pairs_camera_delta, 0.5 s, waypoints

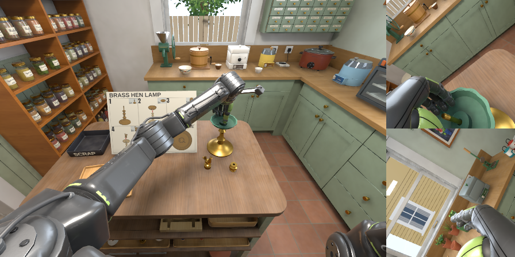R 495 7 123, 74 -49 47, 67 54 -50, 96, tips 15 -12 123, 21 106 124, 4 106 125, -13 107 122, -28 104 102. L 137 -49 698, -1 79 62, -1 62 -79, 45, tips 15 -17 124, 21 -77 126, 4 -77 125, -12 -77 122, -28 -79 110. Base. Head 27 38. Camera 1437, 0 -79 -61

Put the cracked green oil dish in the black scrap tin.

R: position x=+0 y=+0 z=-1 rotation rx=+0.1 ry=+0.0 rz=+0.0 | L: position x=+0 y=+16 z=+12 rotation rx=+0.0 ry=+0.1 rz=-0.1 grip=-11 thumb thumb_x=+0 thumb_y=-6 thumb_z=+0 index index_x=+0 index_y=+5 index_z=+0 middle middle_x=+0 middle_y=+5 middle_z=+0 ring ring_x=+0 ring_y=+6 ring_z=+0 little little_x=+0 little_y=+3 little_z=+0 | base forward=+0 left=+0 turn_left=+0.0 | head pan=+0.0 tilt=+0.1
